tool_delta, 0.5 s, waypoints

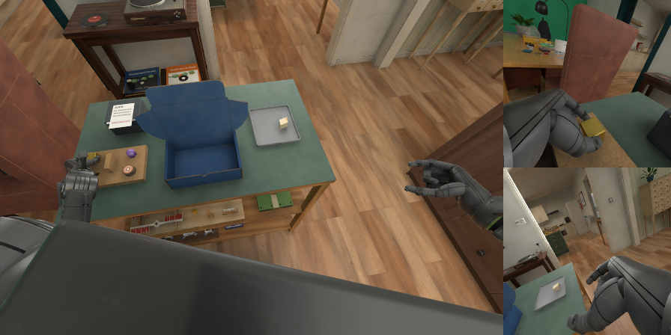R 353 399 207, -79 47 40, 45 0 89, 35, tips 12 6 104, 12 72 105, 5 36 62, -9 34 56, -18 32 50. L -546 591 376, 2 60 80, 100 2 -4, 13, tips 13 -21 104, 13 -57 105, 6 -38 53, -9 -36 47, -18 -35 43. Base. Camera 629, 0 87 50, 100 0 0

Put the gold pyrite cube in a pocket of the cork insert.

R500500500500500500501t500500500i500500500m500500499l500500500 L498500502500500500487t502480494i503520493m500500500r500501500l500500500 B500500500
